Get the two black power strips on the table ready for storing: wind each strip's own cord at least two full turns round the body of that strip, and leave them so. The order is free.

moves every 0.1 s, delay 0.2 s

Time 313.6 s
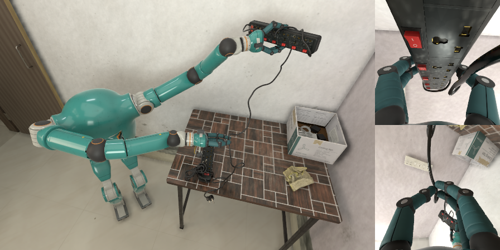C543 R544666400600504497501542591000t500489646i512503646m488506648e414656381 L602580468598485514485401497062t500538645i512459646m488459646e513643500

R499491488497502498500 L512518497508498488500
R499491488496502498500 L512521499507497488500e502518508
R499490489496501499500 L511521501507495488500
R500489491496501499500 L509522502507495488500
R501489493496502498500 L508522503506495487500
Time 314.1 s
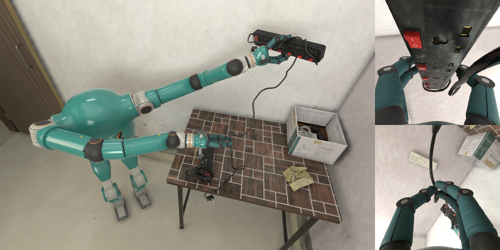C543 R544661394600501494505548588000t500489646i512503646m488506648e413654380 L609589466591462514465408482062t500538645i512459646m488459646e515655504

R500490494496501498500 L506521504506496487500
R499490494496501499500 L504519503506497487500
R498491493496501499500 L502518502506497487500
R497492493496501499500 L500518502507498487500
R496493492496501499500 L499519502509498488500
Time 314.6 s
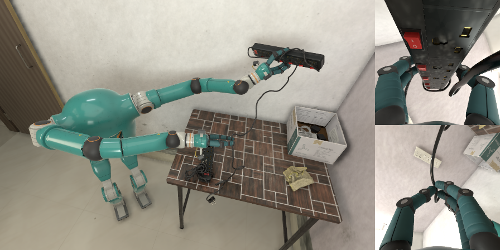C543 R544655390600499492507555583000t500489646i512503646m488506648e413651380 L613601468578440515446422468062t500538645i512459646m488459646e516662507

R495492493496501499500 L498519501510498489500
R495492494496501499500 L497519502510498489500
R495492494496501499500 L496519503510498490500
R496492496496500499500 L495520504511497491500
R497491498496500499500 L495520506511496491500
